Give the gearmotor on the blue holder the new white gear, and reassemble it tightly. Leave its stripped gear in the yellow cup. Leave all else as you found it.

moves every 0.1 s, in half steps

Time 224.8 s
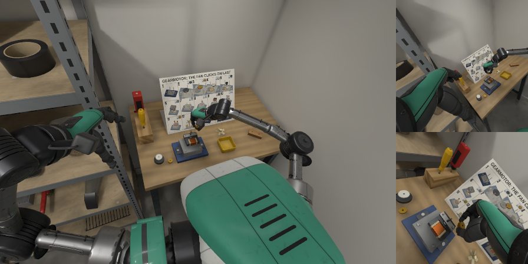C550 R518678399501600499432501573004t514534624i516562625m507544564r490542558l479541552e615647359 L462599318533592521506521402096t515512623i521394624m504394625r487393622l472396602e411636272

hold
hold
hold
R516500488504506499500t502505499i500496499r500500501
R535500473509514495500
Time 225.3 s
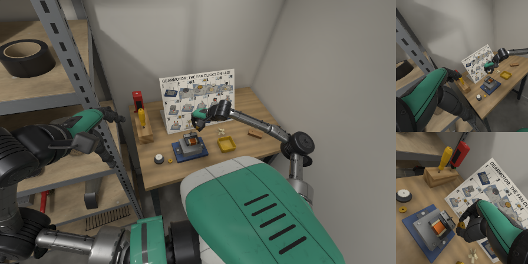C550 R520678398501600501434500575004t514534624i516563625m507544566r490542558l479541553e616647359 L462599318533592521506521402096t515512623i521394624m504394625r487393622l472396602e411636272

R554500461513522491500
R564498455516526488500t502507498i501494498
R569500451518528487500t501508498i501492498m500501499r500500499
R567502452518530487500t501509497i501491497m500501498r500501498l500500499
R564506455518530487500t501510497i501490497
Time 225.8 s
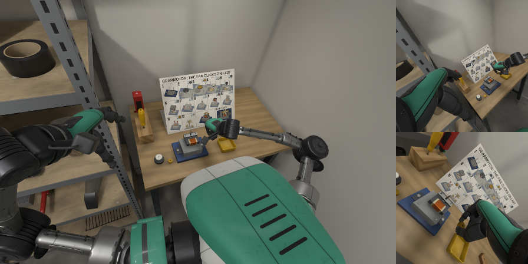C550 R537678386513598514453493588004t515535624i515562625m507545564r490543558l479541552e626645354 L463599318533592521506521402096t515512623i521394624m504394625r488393622l472396602e411636272

R558514460518528487500t501511497i501489497r499501498l500501498e519486488
R545542467512520489500t501512496i502488496m500500499
R532570479505512493500
R515592489t501510497i502490497
R506596497500502497500t501506499i501494499
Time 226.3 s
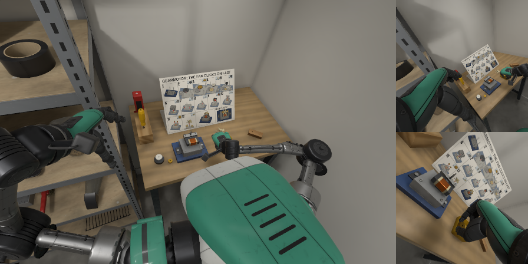C550 R546693381521596519464490593003t515535624i516562625m507545563r490543556l478542551e631649352 L463599318533592521506521402096t515512623i521394624m504394625r487393622l472396602e411636272

R500588500t500505499i500496499m500500501r500499501l500499501
R500572500i500495499e499526501
R500550500m500500502e500516500
R500534500r500500501l501500501e500512500
R500526500m500499502e500510500
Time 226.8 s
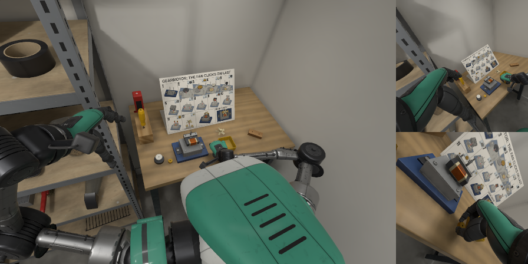C550 R546708381522596519464490593004t515535624i515563625m507545565r490542558l478541552e630655352 L463599318533592521506521402096t515512623i521394624m504394625r487393622l472396602e411636272

R499524499r500500501
R499514499
hold
R503504500t503506498i501493498
Rt503507498i501492498m499501499r500500499
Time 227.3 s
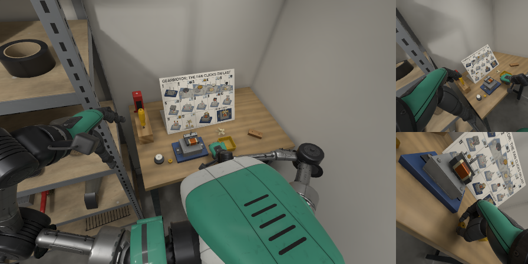C550 R546710380522596519464489593003t514535624i515563625m507544566r490542558l478541553e630656352 L462599318533592521506521402096t515512623i521394624m504394625r487393622l472396602e411636272

Rt502506498i501493498m500501499
R501504501t500502500i500498500m500500499
Rt500499500i500501500m500499501r500500501
Rt500498500i500502500m500499501
Rt500497500
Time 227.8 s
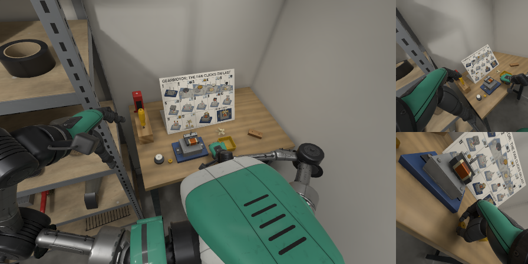C550 R546710380521596519464489593004t513535624i515565626m507544566r490542558l479541553e630656352 L462599318533592521506521402096t515512623i521394624m504394625r487393622l472396602e411636272

Rt500496501i500502500
Rt500491501i500505500m500500501r500500501l500500501
Rt501486501i500507500m500500505r500500502
Rt502484501i500504500l501497503
Rt503484501m499500506r500500502l501498504
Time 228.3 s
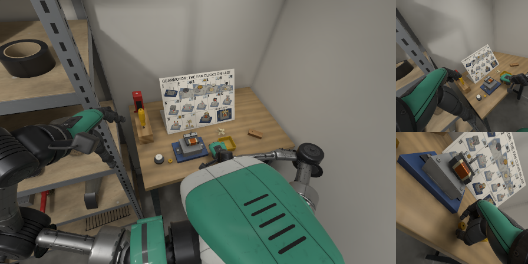C550 R546710381521596519464489593014t513528623i515571626m507543570r490542560l479540555e630656352 L462599318533592521506521402096t515512623i521394624m504394625r487393622l472396602e411636273

Rt503486501m499500504r500500502
Rt504487501r500500502l500499502
Rm500500502r500500502l500500502
Rt504490502r500500502
hold
Rr500499501l500500501
Rt505492502r500499501
R502504496
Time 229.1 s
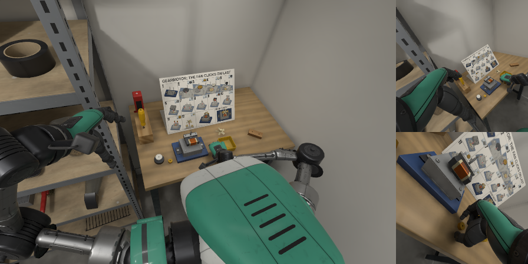C550 R546710381521596519464489593020t514522624i515571626m506543574r490541564l478539559e630656352 L462599318533592521506521402096t515512623i521394624m504394625r488393622l472396602e411636273

R498486491r500499501
R492466488
R492442491t501500500r500499501
R495428494t498506499
R497410497t497508499e499458501
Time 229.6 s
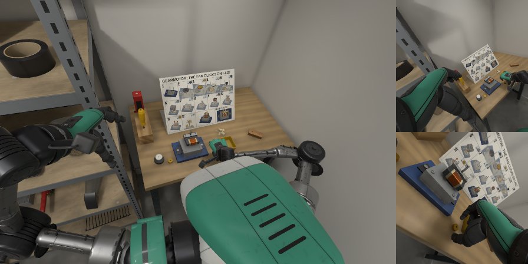C550 R544700379521596519464489593025t518517625i515571626m506543574r490540566l478539559e629653353 L462599318533592521506521402096t515512623i521394624m504394625r488393622l472396602e411636273

R496400501499500501500t497506499e496452501
R480402510496500504500e483456508
R458418519491500508500
R429448532487500512500
R410478541484500518500
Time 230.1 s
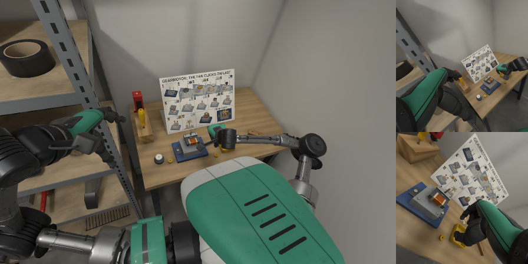C550 R536678383516598514465493593019t515523624i515571626m506543574r490540566l478539559e622644356 L463599318533592521506521402096t515512623i521394624m504394625r488393622l472396602e411636273

R402496546481500520500
R406500545481500520500
R423504537485500516500e444506516
R444506527491500514500
R470504514
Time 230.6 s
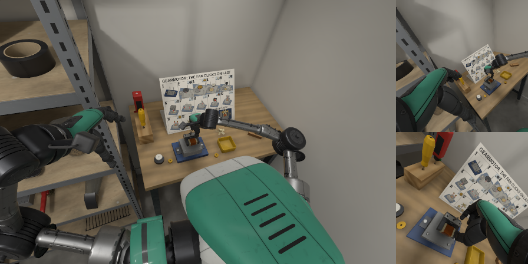C550 R514678392502600499465502594019t515523624i515571626m506543574r490540566l478539559e606645362 L462599318533592521506521402096t515512623i521394624m504394625r488393622l472396602e411636272

hold
hold
hold
hold
hold
R500500500t500497501i500505501m500500504r500500501
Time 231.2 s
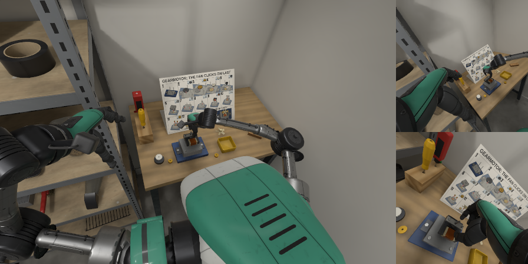C550 R513679393500600499466501594019t515523624i515571626m506543574r490540566l478539559e606646362 L462599318533592521506521402096t515512623i521394624m504394625r488393622l472396602e411636272

Rt500486502i501516502m499505523r500498512l501499504
Rt500474501i502524501m498529544r498508538l501501526
Rt500470498i502525498m497552545r496541554l497524546
Rt500477497i505520497m499553528r495568542l492559541
Rm500538508l492563518
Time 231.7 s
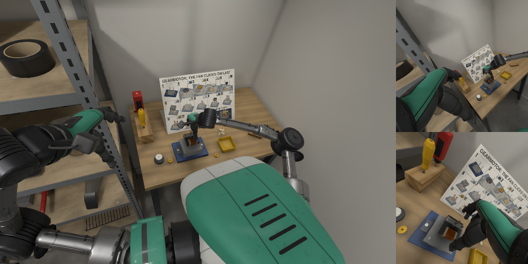C550 R513679393500600499466501594086t515493624i518600626m503588625r486574621l476560606e606646362 L462599318533592521506521402096t515512623i521394624m504394625r488393622l472396602e411636272

Rm501519500r502528501l497540499
Rr502510498l500516493
Rm500503500l500506497
hold
hold
